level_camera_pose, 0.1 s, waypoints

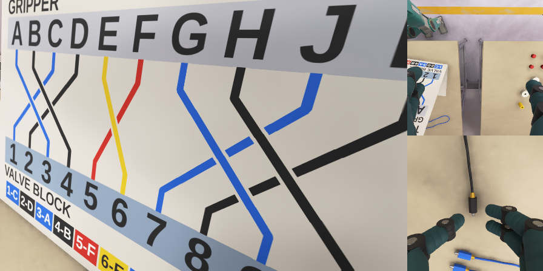R 108 145 366, 0 100 0, -86 0 -51, 26, tips 0 -22 145, 12 21 146, -12 21 147. L -449 -168 70, -1 100 -1, -95 -1 30, 126, tips 0 75 145, 12 -74 147, -12 -74 147. Base. Head 0 36. Camera 202, 0 58 81, 100 0 0
R527536342500600500414500449026t500500500i500500500m500500500 L388458268499600499405499530126t500500500i500500500m500500500 B500500500 E500500

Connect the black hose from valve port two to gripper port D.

R528539341500600500414500449027 L388458268499600500405500531126 E503499
